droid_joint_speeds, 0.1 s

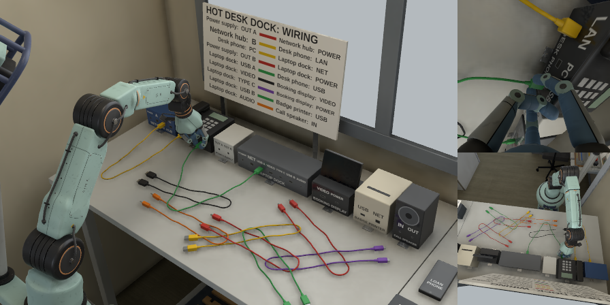R joints -11 22 77 -7 53 23, 622 94 46, 27 -1 -96, 95 -16 26, 21, tips 0 28 102, 12 0 147, -15 3 148. Torso joints 41. Base. Camera -504 -1129 1179, 59 56 -58, 65 -75 -7

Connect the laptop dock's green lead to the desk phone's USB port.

[0.00, 0.01, -0.02, 0.00, 0.01, 0.00, 0.87, 0.000, 0.000, 0.000, 0.000, 0.000, 0.000, 0.000, 0.000, 0.000, 0.000, 0.000, 0.000, 0.00]
